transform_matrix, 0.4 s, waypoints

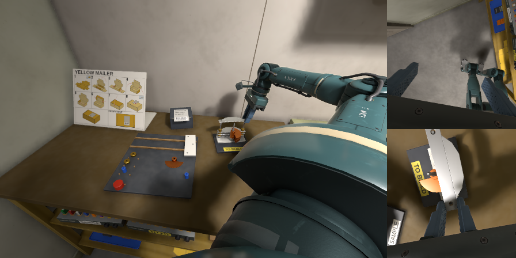R 297 -656 123, 14 14 -98, 70 -71 -1, 20. L 402 421 359, 0 0 -100, 0 -100 0, 110. Base. Head -48 37. Camera 87 -65 499, 53 -59 -60, -74 -67 0
right matrix: 0.701 0.700 0.136 0.297 0.686 -0.714 0.141 -0.656 0.196 -0.005 -0.981 0.123; gripper: 0.020
left matrix: 1.000 0.000 0.000 0.402 0.000 -1.000 0.000 0.421 0.000 0.000 -1.000 0.359; gripper: 0.110
base: 0.000 0.000 0.000
head: -0.838 0.645

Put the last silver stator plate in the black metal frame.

right matrix: 0.700 0.701 0.136 0.297 0.687 -0.713 0.141 -0.656 0.196 -0.005 -0.981 0.113; gripper: 0.010
